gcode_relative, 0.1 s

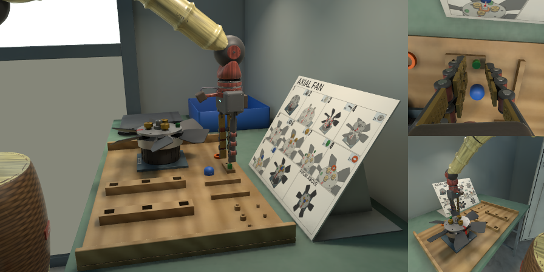R 705 -13 65, -1 0 -100, 3 -100 0, 28. Base. Camera 416 -909 387, 23 93 -28, 97 -24 -3

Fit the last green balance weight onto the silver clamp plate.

G91 G1 X0.3 Y-0.1 Z-7.7 A0.0 B0.0 C0.0 S22.9
